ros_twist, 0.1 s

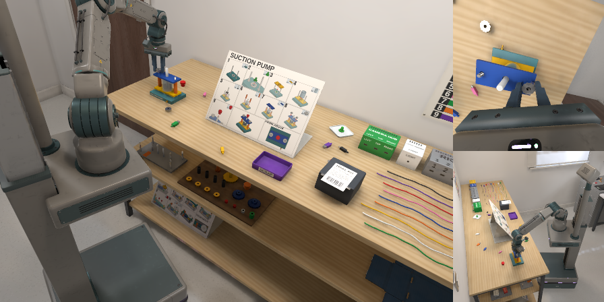R 474 434 120, -1 0 -100, -62 79 1, 27. Base. Camera -116 -840 751, 49 61 -62, 81 -58 7

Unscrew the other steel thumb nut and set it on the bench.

twist: {linear: {x: -0.001, y: -0.005, z: 0.002}, angular: {x: 0.00, y: 0.00, z: 1.65}}
gripper: {position: 0.000}
cmd_vel: {linear: {x: 0.000, y: 0.000}, angular: {z: 0.00}}
